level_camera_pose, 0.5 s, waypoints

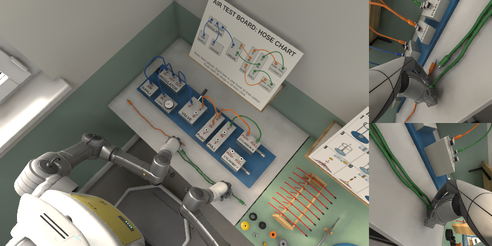R 103 1310 51, 38 86 -35, 69 -2 72, 0, tips 19 46 122, 18 70 122, 7 47 76, -11 43 68. L -171 1311 308, -34 88 32, -68 1 -73, 0, tips 19 -44 121, 18 -67 123, 7 -47 73, -11 -43 65. Base. Camera 2036, -7 95 31, 100 7 0
R526828263538586465569498572000t500500500i500500500m500500500r500500500 L457828327466588532432501427000t500500500i500500500m500500500r500500500 B500500500

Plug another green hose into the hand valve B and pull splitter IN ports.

R525825262538586465568500573001t501511495i502487495m500500494r500502494 L457825326466588532431500427000t501488495i502513495m500499495r500499496 B499500500
